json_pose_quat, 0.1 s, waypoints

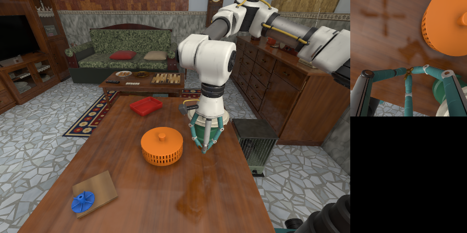R 471 -140 84, 0 0 -100, -13 -99 0, 8, tips 0 -11 199, 11 6 199, -6 4 199. Base. Camera 549 249 470, 4 -83 -56, -100 -5 0
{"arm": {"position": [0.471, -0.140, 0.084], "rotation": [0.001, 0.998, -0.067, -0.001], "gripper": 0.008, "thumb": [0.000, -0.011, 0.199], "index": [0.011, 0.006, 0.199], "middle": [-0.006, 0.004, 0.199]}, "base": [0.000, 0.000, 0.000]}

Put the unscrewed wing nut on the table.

{"arm": {"position": [0.471, -0.132, 0.022], "rotation": [-0.001, 0.957, -0.289, 0.002], "gripper": 0.000, "thumb": [0.000, -0.001, 0.196], "index": [0.007, 0.000, 0.197], "middle": [0.000, -0.003, 0.196]}, "base": [0.000, -0.001, 0.000]}
